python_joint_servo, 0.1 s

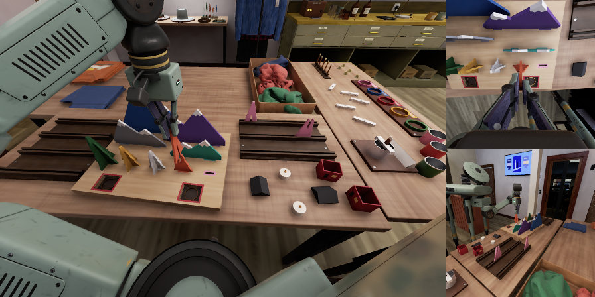R joints -58 110 53 114 54 112 140, 563 -34 1049, 0 1 -100, -51 -86 -1, 5. Torso joints 579. Base. Camera 229 -31 1308, 63 -27 -73, -39 -92 0
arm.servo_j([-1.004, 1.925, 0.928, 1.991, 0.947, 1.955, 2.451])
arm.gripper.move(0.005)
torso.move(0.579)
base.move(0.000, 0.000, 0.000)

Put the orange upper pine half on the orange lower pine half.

arm.servo_j([-1.010, 1.896, 0.950, 2.032, 0.972, 1.932, 2.443])
arm.gripper.move(0.000)
